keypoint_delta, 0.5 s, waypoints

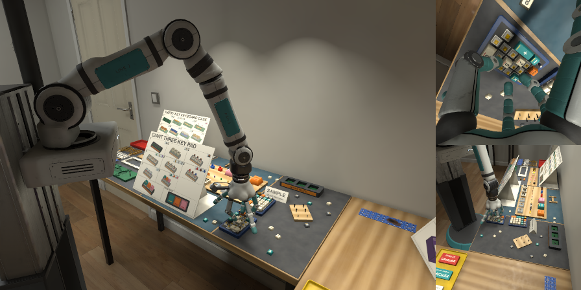R 74 586 843, 2 100 2, 81 -2 59, 40, tips 0 -29 146, 113 -36 129, 16 22 146, -16 23 146, -112 -36 130. Base. Camera 644, -1 34 94, 100 2 0

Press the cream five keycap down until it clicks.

R501501507529508513520483554t500494500i500500500m503506500r496505500l498499498 B500500500
